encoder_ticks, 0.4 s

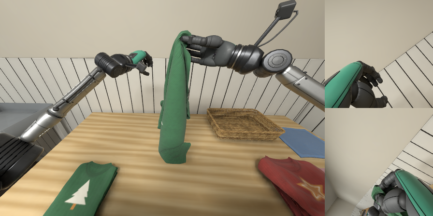R joints 77 59 -48 112 117 -19 74, 504 -62 549, -10 97 22, 100 10 1, 0, tips 13 50 120, 21 54 125, 4 56 126, -12 49 121, -27 51 109. L joints 77 32 -46 91 35 -42 30, 696 66 430, 69 -31 -65, -59 27 -76, 30, tips 15 -25 124, 21 -69 125, 4 -69 126, -12 -70 122, -27 -72 109. Torso joints 257. Base. Head 0 24. Camera 143 0 534, 86 0 -51, 0 -100 0
2929,2721,1505,3326,3377,1833,2888,0,13,50,120,21,54,125,4,56,126,-12,49,121,-27,51,109,2925,2411,1524,3087,2449,1569,2388,30,15,-25,124,21,-69,125,4,-69,126,-12,-70,122,-27,-72,109,257,0,0,2048,2047,2322

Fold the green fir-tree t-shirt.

2930,2721,1505,3326,3376,1833,2890,0,19,71,108,20,37,117,5,45,120,-12,49,121,-27,51,109,2910,2453,1537,3108,2494,1602,2362,36,15,-21,124,21,-73,125,4,-73,125,-12,-73,122,-27,-75,109,257,0,0,2048,2048,2324
